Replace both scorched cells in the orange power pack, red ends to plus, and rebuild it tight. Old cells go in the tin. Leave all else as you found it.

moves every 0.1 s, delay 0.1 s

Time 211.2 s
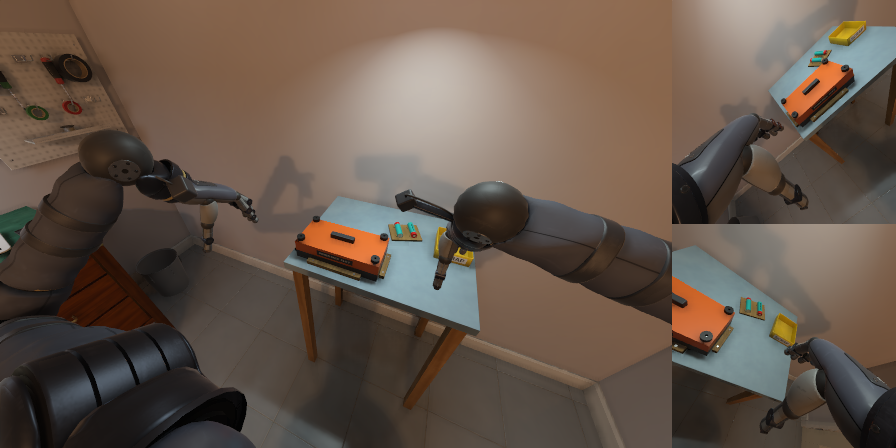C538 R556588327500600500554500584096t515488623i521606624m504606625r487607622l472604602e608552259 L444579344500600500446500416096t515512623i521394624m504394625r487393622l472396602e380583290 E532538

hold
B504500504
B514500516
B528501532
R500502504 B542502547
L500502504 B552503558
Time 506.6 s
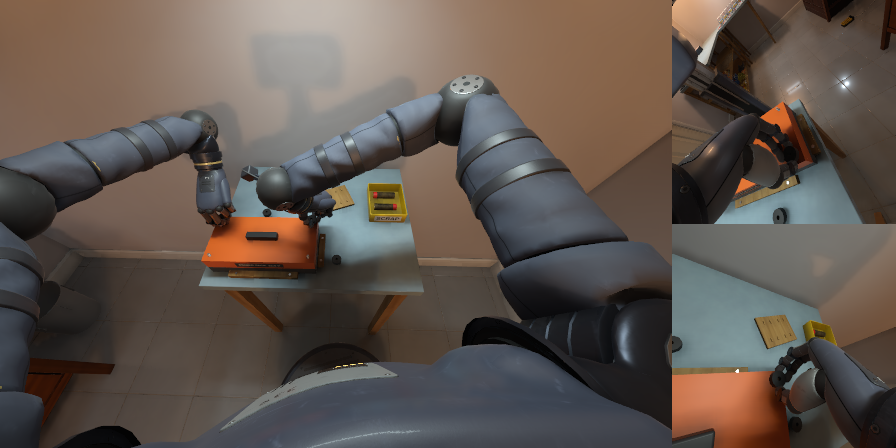C555 R485622338495600494557508582013t511532623i524564625m506557623r490543556l478542551e547546331 L425622341500600508495492600012t518469624i524436627m505450623r490457556l478458550e398553293 E486555

Lt495485496i498514496m500498501
Lt498494498i499505498m500499500
Rt512517494 L493500498500498501500t500501500i500499500
L493500498499491501500t500502500i500498500m500498500
L493500498499482500500t500503500i500497500m500496500
Rt513518494i498487495m500498499 L493500499499467500500t500504500i500496500m500495500
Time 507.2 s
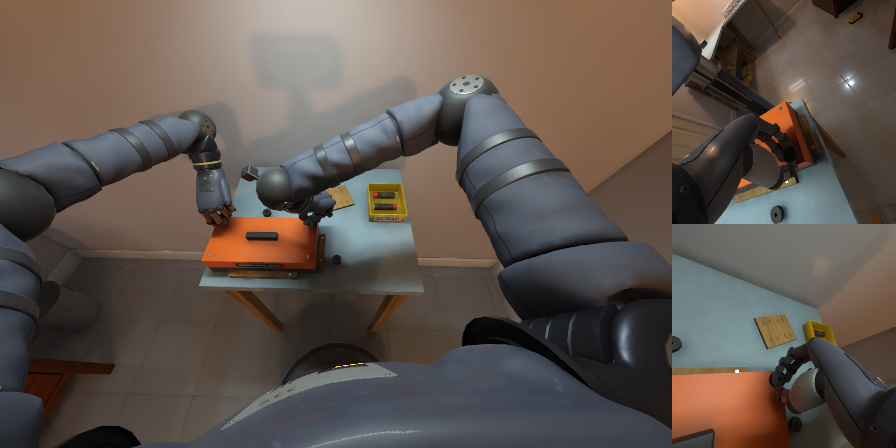C555 R485622337496600494557508582013t511532623i524564625m506557623r490543556l478542551e547546331 L424622341499600508482492598016t518472624i523433626m505448623r490457556l478458550e396553292 E486555

L494500498499453501500t499509500i500492499m501481501r500501502l500501501e480502485
L494500498499447501500t498505500m501478502r500502506l501502505e474501479
L496500498499448500500i500497499m502480501r500501504l501501504e471501474
Rt514517494 L499500499499466499500i500501500m501493501r501503504l501501506
L500500500500487499500t499500500i500502500m500502501r500502504
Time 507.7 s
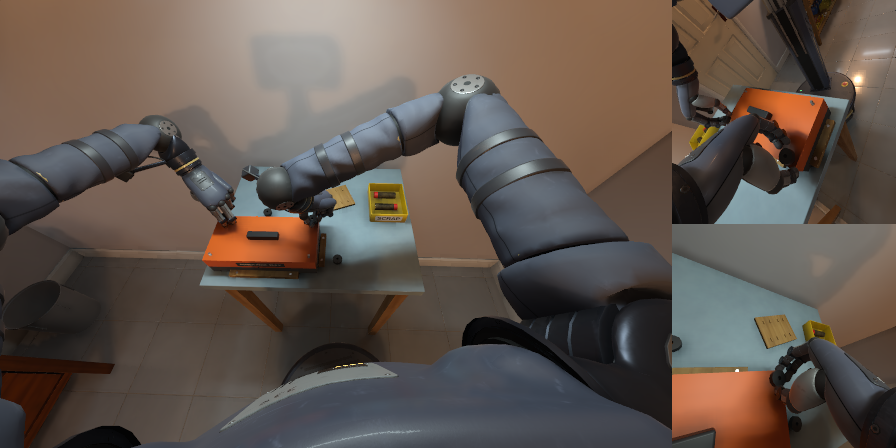C555 R486621338496600494557507582013t513533623i525565625m506558623r490543556l478542551e548546331 L423621341493600504417492555038t516478624i523427625m507423625r490459561l478460555e386554284 E486555

Ri496485495 Lm500505501l500501504
Li500501500m500504500r500500502l500500502
Lt499497500i500504500m500503500r500499502
Lt500496500i500505500m500505500r500499502
Lt500496500i500505500m500505500
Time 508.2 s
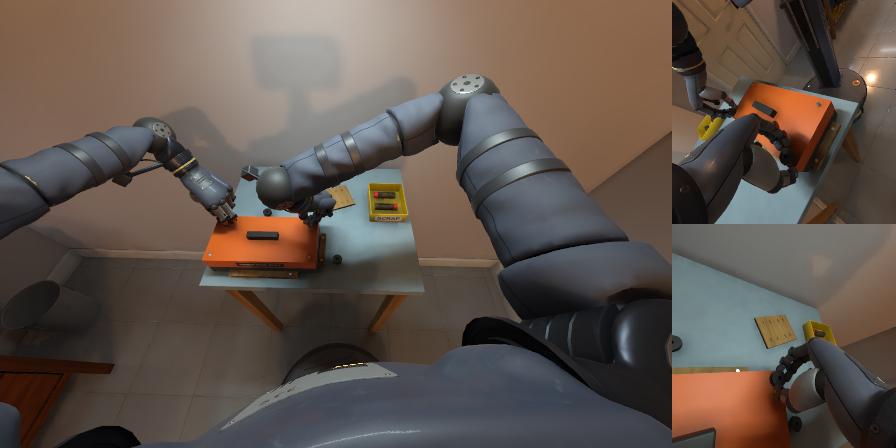C555 R486621338496600494557507582014t514533623i523565625m506558623r490543556l478542551e548546331 L423621341493600505416492553030t515476624i523431625m506430625r490460565l478461559e385554283 E486555

Lt500496500i500505500m500505500
Lt500497500i500505500m500505500
Lt500496500i500505500m500505500
L499500500500501500500t500496500i500501500m500501500
Lt500498499i500503499m500502499
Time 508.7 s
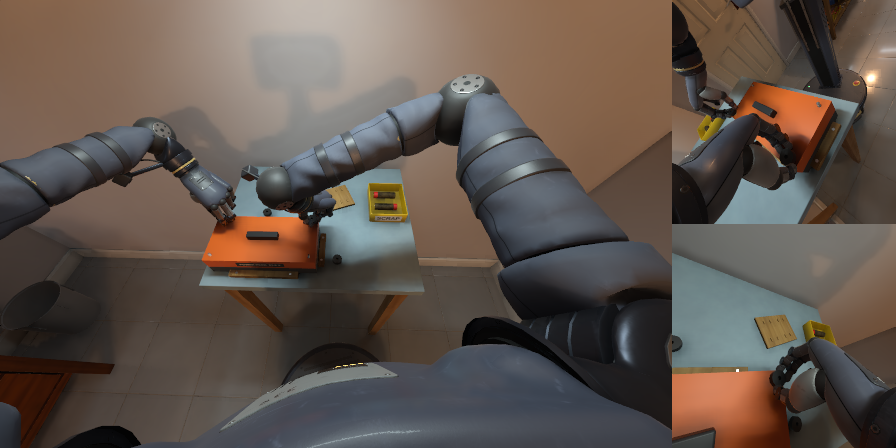C555 R486621338496600494557507582014t514533623i523565625m506558623r490543556l478542551e548546331 L423621341493600505416492553021t515472625i524436626m506436626r490460566l478461559e385554283 E486555

L499501500500501500500t501489497i499508498m500507497r500500498l501500498
L499501500500502500500t502480493i498513496m499512495r500500497
L499500500500505500500t502476491i498514495m499513494r500500497l501500497
Rm500498500 L499500501500513500500m499512495r500500497
L499500500500522500500t503476492r500500497l501500498
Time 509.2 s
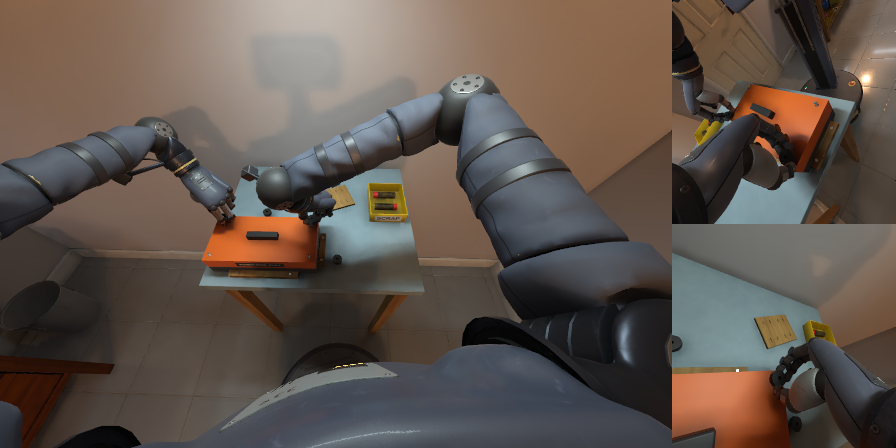C555 R486621338496600494557507582014t514533623i523565625m506558624r490543556l478542551e548546331 L423621341494600505422492562017t516469623i524438625m505438625r490460562l479461556e387555285 E486555

L499500500500533500500t502477492r500500497l500500498e518498516
L499500500500542500500t500477492r500500497l500500498
L498500499500547501500e521496517
L497500499500546501500t494478492i497514495m501509496r500499497l500499498
L497500499499530501500t491479492l500499498
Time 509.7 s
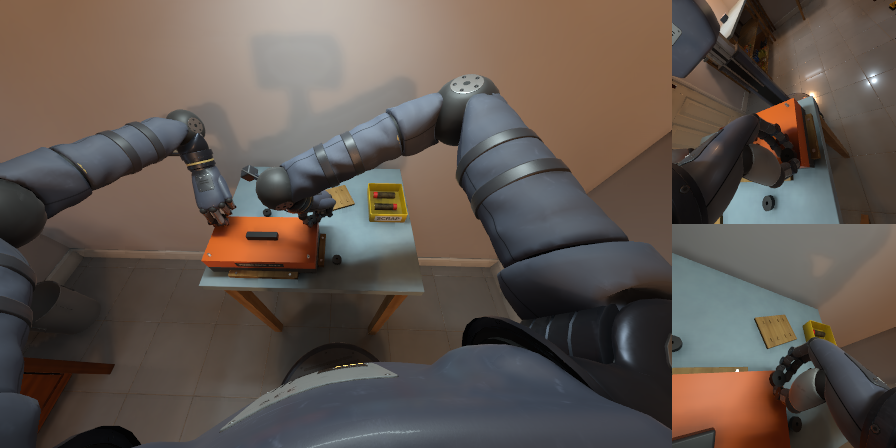C555 R485621337496600494557507582014t514533623i523565625m506558624r490543556l478542551e547546331 L423621341499600508484492598014t524467624i523438625m505440624r490460558l479460553e396553292 E486555

L498500500499512500500
L499500501t488479491r500499499l500499499
hold
Rt510514495i498487496 Lt486480492r499499499l500499499
Rt504505499i499495499m500499500
R497500502500498501500t500499500i500501500m500501500 Lt485480492i499513496r500499499
R497500502500490501500t500498500i500502500m500502500
